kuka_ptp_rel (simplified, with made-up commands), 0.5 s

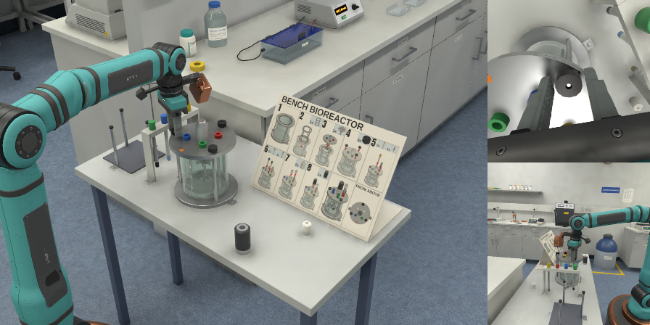R joints -30 -2 102 0 80 32, 554 288 201, 1 0 -100, 3 100 0, 35. Camera -20 -1125 1072, 41 73 -55, 86 -51 -3

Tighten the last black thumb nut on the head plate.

PTP_REL {A1 0.10, A2 -0.01, A3 0.09, A4 0.26, A5 -0.01, A6 -59.49}
